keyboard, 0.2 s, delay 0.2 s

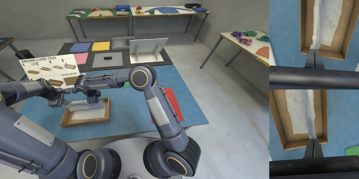R -261 581 366, -2 98 18, -12 -18 98, 2. L -468 580 338, -2 99 17, 13 17 -98, 2. Base. Camera 735, 0 78 62, 100 0 0

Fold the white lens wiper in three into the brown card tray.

R> a1 f9 w11 x2 L> a2 f8 w11 i1 x2
